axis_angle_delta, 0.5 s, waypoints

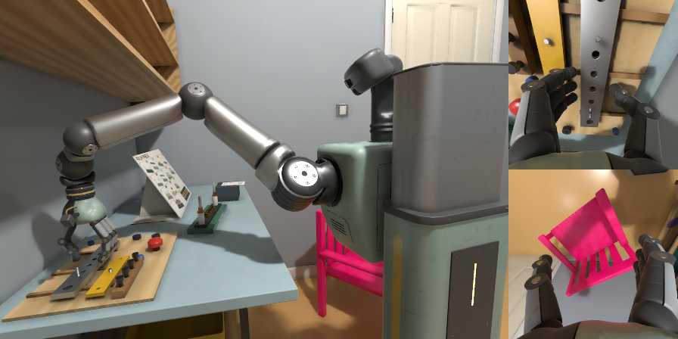R 485 -429 134, 0 0 -100, 0 100 0, 126, tips 0 -75 145, 23 74 147, 0 74 147, -23 74 147. L 215 747 50, -1 0 -100, 12 99 0, 50, tips 0 34 145, 23 -33 147, 0 -33 147, -23 -33 146. Base. Camera -491 492 338, 95 -26 -15, -27 -96 -6

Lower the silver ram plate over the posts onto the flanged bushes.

right position: 0.0 -0.1 0.0; rotation: 0.88 -0.47 0.11 0.1
left position: 0.1 0.0 -2.0; rotation: 0.87 -0.49 0.07 0.1; gripper: 4.9; thumb: 0.0 -0.1 0.0; index: 0.0 0.0 0.0; middle: 0.0 0.0 0.0; ring: 0.0 0.0 0.0
base: 0.0 0.0 0.0
